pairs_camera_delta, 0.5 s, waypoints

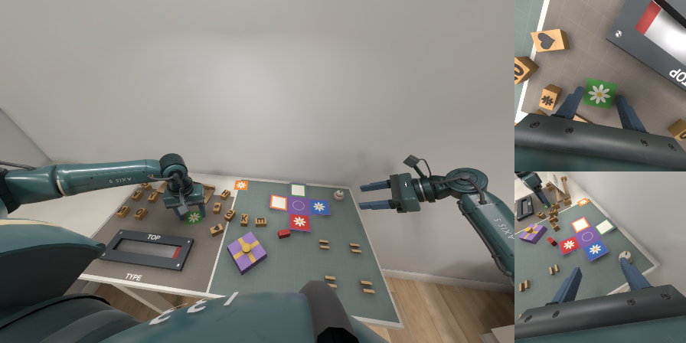R 337 79 538, -70 24 67, 45 -58 68, 70. L -222 148 587, 0 76 66, -99 10 -12, 61. Base. Camera 1333, 0 -76 -65

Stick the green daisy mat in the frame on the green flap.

R: position x=+0 y=+0 z=+0 rotation rx=+0.0 ry=+0.0 rz=-0.1 | L: position x=+1 y=+11 z=+10 rotation rx=+0.2 ry=+0.1 rz=-0.1
